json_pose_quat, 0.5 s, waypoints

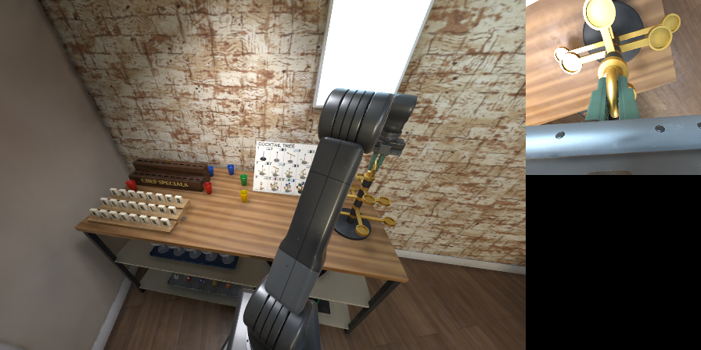R 545 -327 1116, 0 0 -100, -30 -96 0, 9. Base. Head 9 36. Camera -81 12 1487, 80 12 -58, 15 -99 0
{"arm": {"position": [0.545, -0.327, 1.116], "rotation": [0.001, -0.989, 0.149, 0.001], "gripper": 0.009}, "base": [0.000, 0.000, 0.000], "head": [0.149, 0.620]}

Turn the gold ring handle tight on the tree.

{"arm": {"position": [0.544, -0.327, 1.118], "rotation": [0.003, -0.989, 0.150, 0.002], "gripper": 0.066}}
